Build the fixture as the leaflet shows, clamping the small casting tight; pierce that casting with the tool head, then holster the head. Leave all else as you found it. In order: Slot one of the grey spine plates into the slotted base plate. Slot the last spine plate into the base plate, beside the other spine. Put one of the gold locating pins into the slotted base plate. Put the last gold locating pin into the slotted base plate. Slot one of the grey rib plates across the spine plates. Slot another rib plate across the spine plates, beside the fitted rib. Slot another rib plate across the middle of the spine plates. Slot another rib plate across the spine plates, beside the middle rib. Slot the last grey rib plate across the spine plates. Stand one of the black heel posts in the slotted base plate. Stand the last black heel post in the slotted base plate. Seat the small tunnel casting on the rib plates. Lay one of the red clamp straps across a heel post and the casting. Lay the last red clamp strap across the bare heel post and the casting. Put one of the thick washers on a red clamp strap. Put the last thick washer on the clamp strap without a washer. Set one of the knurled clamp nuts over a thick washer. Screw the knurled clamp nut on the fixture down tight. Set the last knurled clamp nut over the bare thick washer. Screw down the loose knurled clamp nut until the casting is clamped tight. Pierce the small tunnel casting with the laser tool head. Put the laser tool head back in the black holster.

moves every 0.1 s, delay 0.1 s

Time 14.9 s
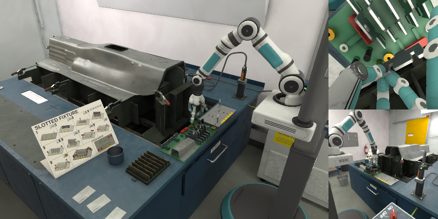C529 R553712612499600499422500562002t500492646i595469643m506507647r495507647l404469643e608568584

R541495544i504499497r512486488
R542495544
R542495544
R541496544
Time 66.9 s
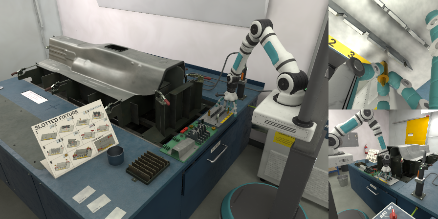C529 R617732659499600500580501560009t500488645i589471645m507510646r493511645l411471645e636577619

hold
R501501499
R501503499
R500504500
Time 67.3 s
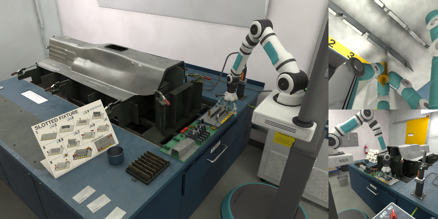C529 R617732659499600500580501560009t500488645i589471645m507510646r493511645l411471645e636577620

R500504500
hold
R501501499t500527480
hold
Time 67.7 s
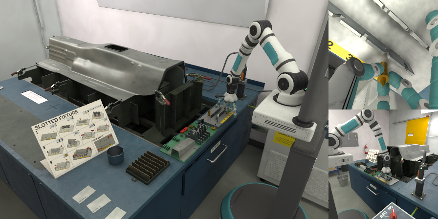C529 R617733660499600501580500560009t500488645i589471645m507510646r493511645l411471645e635578620

hold
R501500499
R501499499t500521485m488482486r512483486
Rt500508496m496494496r504494496
Rt500499500m500501500r499500500
hold
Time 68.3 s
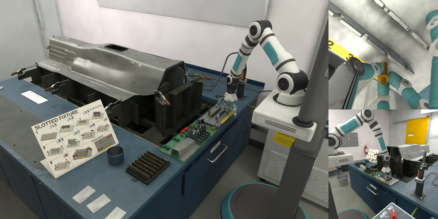C529 R617733659499600501580501560010t500487645i589471645m508510646r492511646l411471645e635578620

Rt500500499m500500499r500500499
Rt500500499m500500499r500501499
Rt500498500i502499499m502502500r498502500l498499499
Rt500496500m503504500r498503500
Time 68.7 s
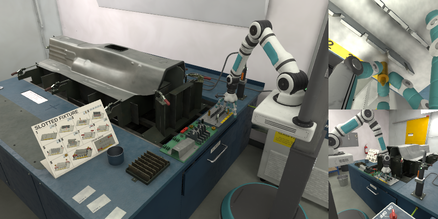C529 R617733659499600500580501560014t500485645i589471645m509512646r491513645l411471645e635578620

hold
Ri509497495r499502500l491497495
Rt500499501i513496492r499501501l488496493
Rt500499501i516495489m501501501r499501501l483495489
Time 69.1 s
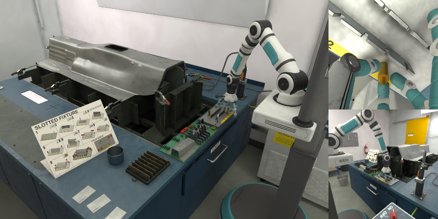C529 R617733659499600500580501560022t500481646i595469642m511516646r489515646l405469642e635578620

Rt500499501r499501501l487496491
Ri509497492l490497493
Ri506498495l495498495
R500498499l497499497
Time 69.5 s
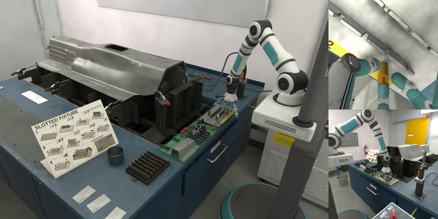C529 R617733659499600500580501560024t500480647i608465633m512517647r489516647l391465632e635578620

R500494499
R501488499
R501480499
R499474498t500502500m499498500r501498500
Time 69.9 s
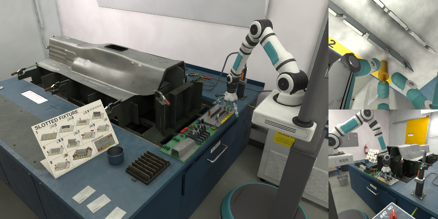C529 R617731659499600501580500560024t500480647i613463630m512517647r489516647l388464629e636576619

R492476491500499500500t500505500i500500499m497496500r503496500
R484481482500498500500t500503499m498498499r501498499
R473486470499497500500t500512493i498501501m493491494r506491494l503501503
R465488462499496500500t500501500i502499498m498498500r501498500l499500500
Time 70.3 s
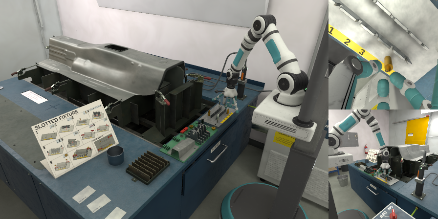C529 R614721656499600501579500561018t500484647i610464631m510514647r490514647l388464629e636569612

R461488459500495500500t500505498i503499498m497496498r503496498l501500502
R461488458500495500500t500509495i501500499m494492495r506493495l506502505
R461488458499496500500t500497502i503499497m501502502r499502502l500500499
R461488458499496500500t500497502i502499498m500501501r500501501l498499498
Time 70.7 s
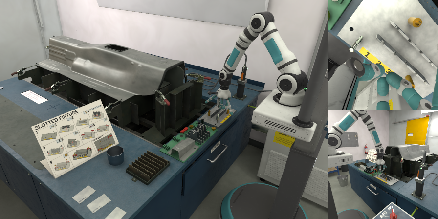C529 R595716636500600501574500567001t500494641i609465632m506507643r494507643l392465634e626563598

R461489458499495501500t500492505i503499497m502505503r498505503l496499497
R461489458500495501500
R461488458500496500500l496499496
R461488459499496500500l497499497
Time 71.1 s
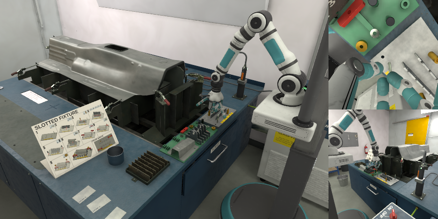C529 R578711618500600501570499572012t500486647i612463629m508512646r492511646l390464632e619560586

R462488459499495501500
R462488460499495501500
R465489462499496500500
R469491467499496500500
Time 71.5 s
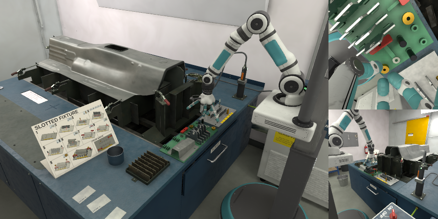C529 R563707602500600501565500576013t500485647i613463629m509512646r491512646l388464630e615560578

R478493477
R488495486499499501500
R495497494
hold
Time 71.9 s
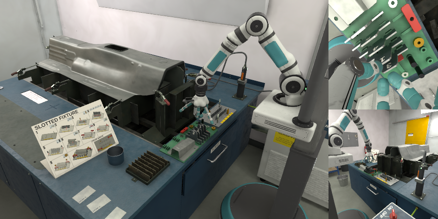C529 R552704592500600500562500578013t500485647i613463629m509512646r491512646l388464629e612560572

hold
hold
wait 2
R502499501
hold
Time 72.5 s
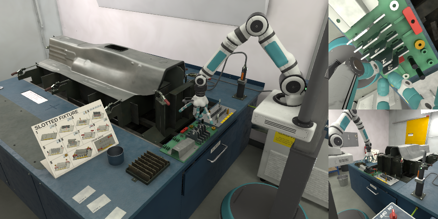C529 R552704591500600500562501578013t500485647i613463629m509512646r491512646l388464629e612560572

R502499501
hold
hold
R504503501500499500500
R507509502
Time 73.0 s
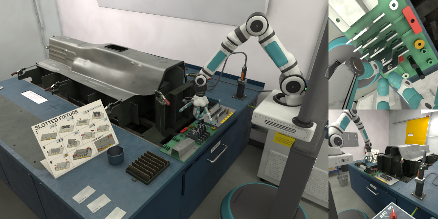C529 R552704591500600500562501578013t500485647i613463629m509512646r491512646l388464629e612560572

R510516503
R512522504
R512525504501500500500
R509524503
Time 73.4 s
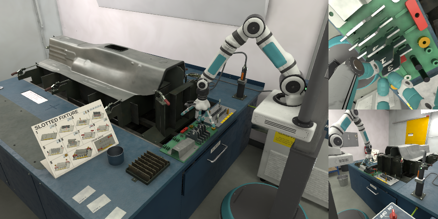C529 R557714593500600500562500579013t500485647i613463629m509512646r491512646l388464629e608564575

R506519501
R503515501
R501510501
R501507500
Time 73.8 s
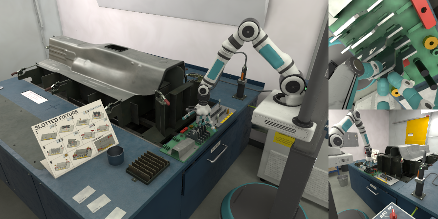C529 R558720593500600500562500579013t500485647i613463629m509512646r491512646l388464629e605568576

R501503500
hold
hold
Rt500504499m498497500r501498500
Rt500506499m497496500r502497500
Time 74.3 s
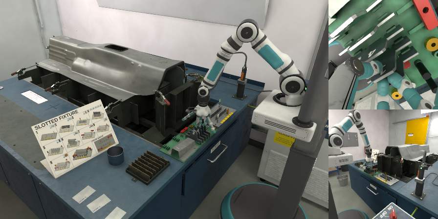C529 R558722594500600500562500579013t500486647i613463629m508512647r491512646l388464629e603569577

Rt500505500m497496500r503497500
Rt500504500m497496500r503496500
Rt500499500r503496500
Rm499499499r504496500
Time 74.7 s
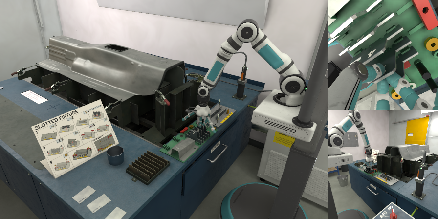C529 R558722594500600501562500579006t500490647i613463629m507509648r493509647l388464629e603569577

Rt500507496i499500501m495494496r504496496l501500501
Rt500514492i495502504m492490492r507492492l506502505
Rt500519489i494502505m489487489r510488489
Rt500517490i494502505m489487489l506502505
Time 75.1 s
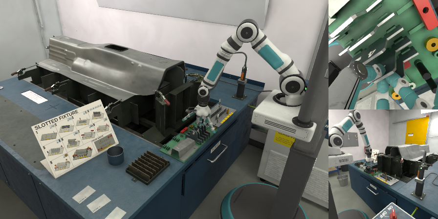C529 R558722594500600500562500579002t500492646i609465632m506507647r494507646l392465633e603569577

Rt500516490i494502505l506502505
Ri494502505l506502505
Ri494502504l506502504
Ri494502504l506502504
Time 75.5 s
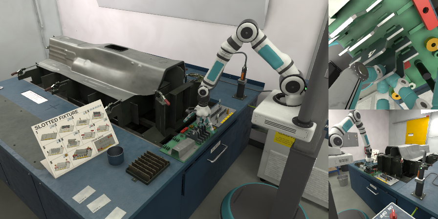C529 R558722594500600501562500579002t500492646i602467638m506507647r494507646l399467639e603569577

Ri494502504l506502504
R501496500i493502504m490486489l507502504
R501490500t500515490i493502504
R502482500i493502503
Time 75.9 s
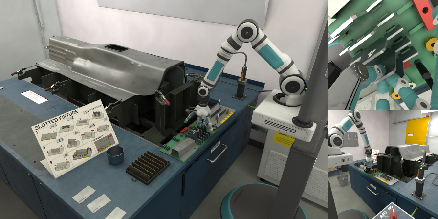C529 R558721594500600501562500579002t500492646i594469643m506507647r494507646l406470643e604568576

R502474500i495502503l503501501
R502464501
R503454503l503501501
R508456511
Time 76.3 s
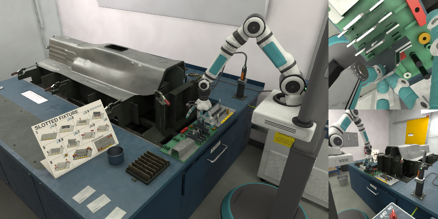C529 R558709594500600501562500579002t500492646i590471645m506507647r494507646l409470644e610563574

R514468521
R521481533
R527492543
R531498549
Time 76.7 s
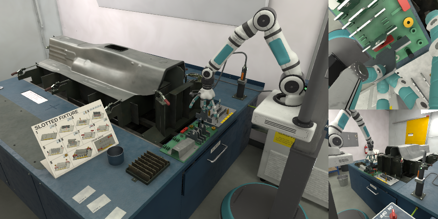C529 R566697607500600500562500579002t500492646i589471645m506507647r494507646l411471645e623555577

R532500550
R532499550
R533499551
R531501548
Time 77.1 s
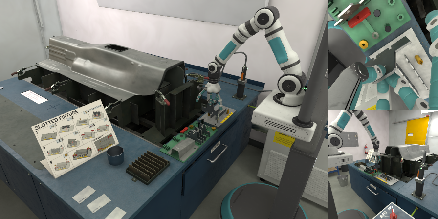C529 R578697626500600500562500579002t500492646i589471645m506507647r494507646l411471645e627555584

R527504543
R520512531
R512524517
R505527507
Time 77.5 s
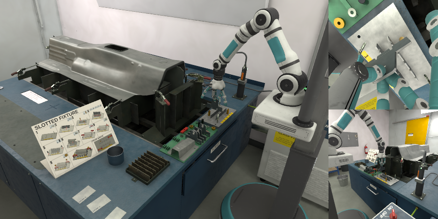C529 R588702642500600500562500579002t500492646i589471645m506507647r494507646l411471645e630558594

R501521502
R501512500
hold
R501499499500500500500
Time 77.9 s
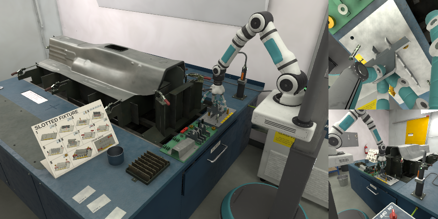C529 R589710644500600500562500579002t500492646i589471645m506507647r494507646l411471645e626563599

hold
hold
hold
Rm489486489r510489491
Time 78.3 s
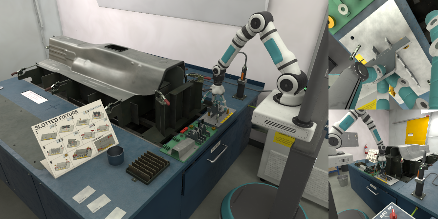C529 R589710644500600500562500579002t500492646i589471645m506507647r494507646l411471645e626563599

hold
R501499499
hold
hold
hold
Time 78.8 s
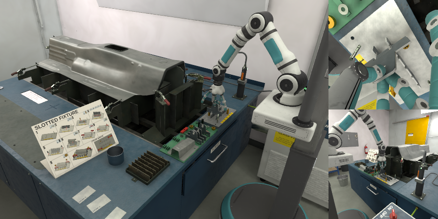C529 R589710643500600500562500579002t500492646i589471645m506507647r494508646l411471645e626563599

R501502499500501500500
R501505499501502500500
R501507499
R501506500
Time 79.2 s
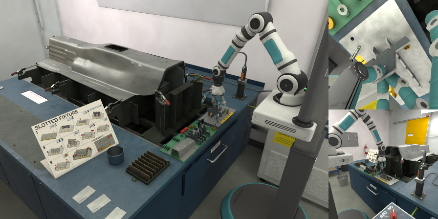C529 R589712643500600501563499578002t500492646i589471645m506507647r494508646l411471645e626564600

R501506500500500501500
R501505500
hold
R501499500
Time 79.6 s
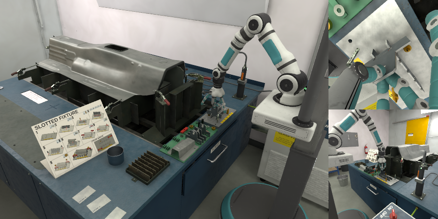C529 R589715643500600501563500578002t500492646i589471645m506507647r494508646l411471645e624566601

hold
hold
R501500500
R501502500
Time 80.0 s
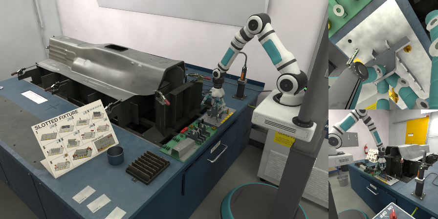C529 R589715643500600501563500578002t500492646i589471645m506507647r494508646l411471645e624566601

R501503500
R501504500
Rt499515491m488486488
hold
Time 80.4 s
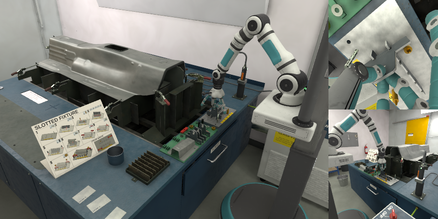C529 R589717643500600501563500578002t500492646i589471645m506507647r494508646l411471645e623567602

hold
R501502499
R501505499
R501506500
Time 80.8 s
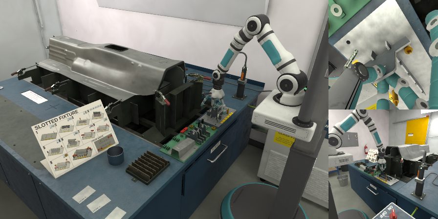C529 R589718643499600501563500578002t500492646i589471645m506507647r494508646l411471645e623568603

R501505500
R501503500
hold
hold
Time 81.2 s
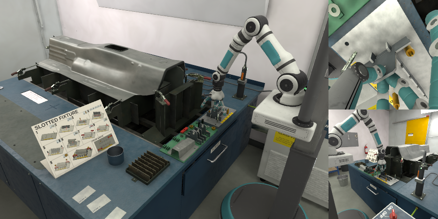C529 R589720643499600501563500578002t500492646i589471645m506507647r494508646l411471645e622569604

R501500500
Rt499511493m491489491r508492493
Rt500504498m497496497r503497498
Rt500499500m500501500r500501500
hold
Rt500499500m500500499r500500499
R501499499m500500499r500500499
Rt500497499m501502499r499502499
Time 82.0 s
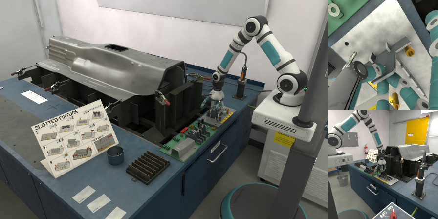C529 R589720643500600501563500578006t500490647i589471645m507509647r493509647l411471645e622569604

Rt500494499i508497496m503504500r498504500l492498496
R501499500i513496492r498503500l487496493
Rt500497501i513496492l487496492
Ri512496491l487496491
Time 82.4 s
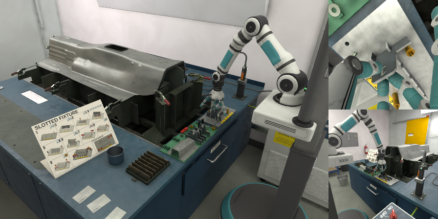C529 R589720643499600501563500578015t500484646i598468641m509512647r491512646l401468640e622569604

Ri512496491l489496492
Rl492497493
Ri505498495l495498496
Ri502499498
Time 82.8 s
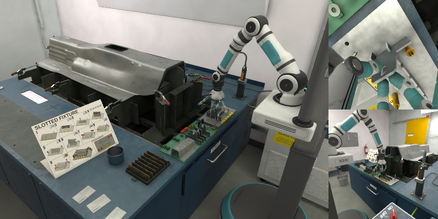C529 R589720643499600501563500578016t500484647i611464631m510513647r491513646l390464631e622569604

hold
R501494500i503499497
R501488500
R501481499
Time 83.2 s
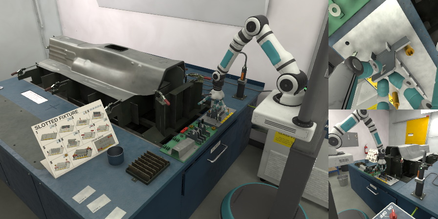C529 R589719643499600501563500578016t500484647i611464631m510513647r491513646l387463629e623569603

R500476498500498500500t500501500i501500499m499499500r501500501
R496478492500490500500i502499498
R492484485500479500500r501499500
R486491476499467500500
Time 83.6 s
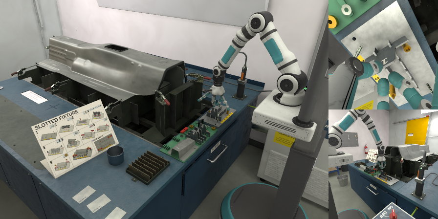C529 R587709640499600501550500587014t500485647i612463630m509512647r491513647l387463629e626562597

R482495470499457499500i501500499
R481497467500452500500
R481498466500452500500
R481498466500452500500
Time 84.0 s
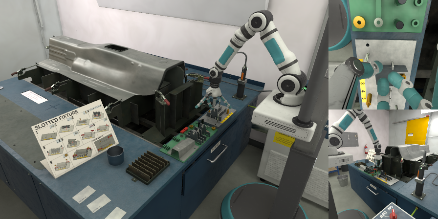C529 R578708626500600500484500599014t500485647i612464630m509512647r491512647l387463629e622560590

R480497466499452500500
R480497466499452500500i502499498
R480498466500452500500
R481498466500452500500
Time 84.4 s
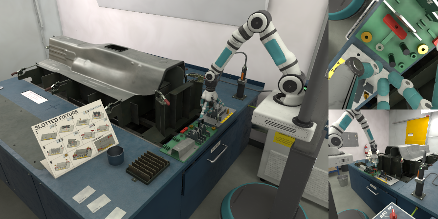C529 R569707611500600500422500563014t500485647i612463630m509512647r491512647l387463629e618560582

R481497467499452500500
R481497467499452500500
R481497467499452501500
R481497466499452501500
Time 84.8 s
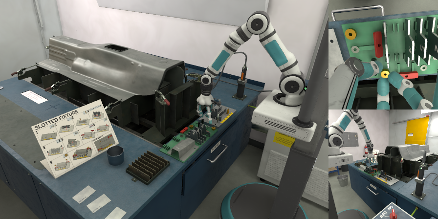C529 R561707598501600500400501505014t500485647i613463629m509512647r491512647l387463629e615560577

R481497466500452500500
R482498468500454500500
R483498472500459500500
R488498480499470501500
